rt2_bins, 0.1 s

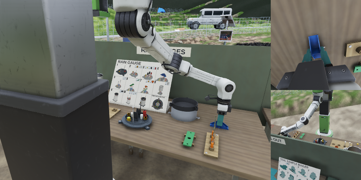R 717 -394 20, 0 0 -100, -100 7 0, 32. Base. Camera -340 -272 548, 88 35 -33, 36 -93 0

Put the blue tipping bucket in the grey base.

0 128 128 128 128 128 128 180 128 128 128
